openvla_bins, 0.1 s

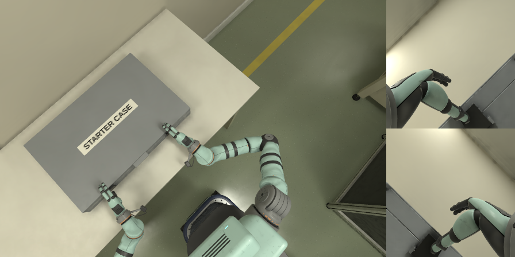R -107 13 1136, -70 -43 57, -35 -49 -80, 78, tips 13 -5 105, 17 86 105, 3 86 106. L -360 262 1074, -57 -56 61, 29 56 78, 75, tips 12 2 106, 18 -86 105, 4 -85 105. Base. Camera 1220, 0 -25 -97

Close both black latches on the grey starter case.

138 134 121 123 133 126 255 128 127 128 128 129 128 128 129 128 136 136 120 123 133 127 255 128 131 127 128 128 128 128 127 128 128 128 128
